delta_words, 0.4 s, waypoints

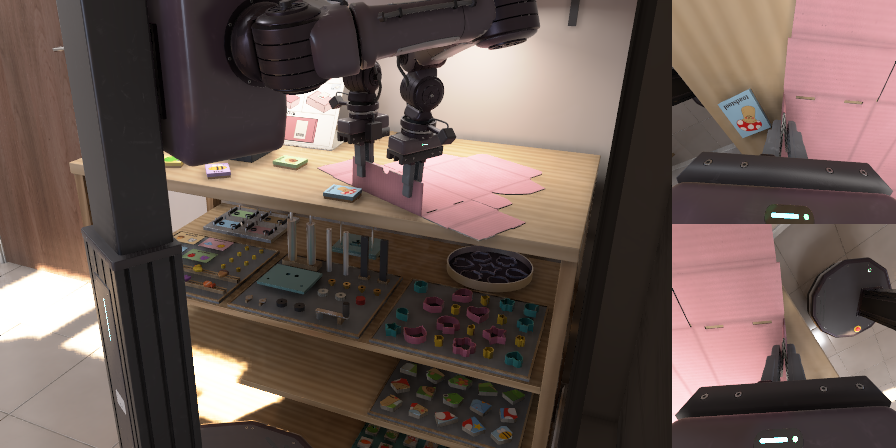R 153 459 1217, -5 100 6, -80 0 -60, 9. L 63 458 1338, 4 100 -6, 80 0 60, 9. Base. Camera 506, 0 40 92, 100 0 0

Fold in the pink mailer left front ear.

R left 1 near 1 tipaway 0 open 46 L right 0 tipaway 0 open 40 B500500500
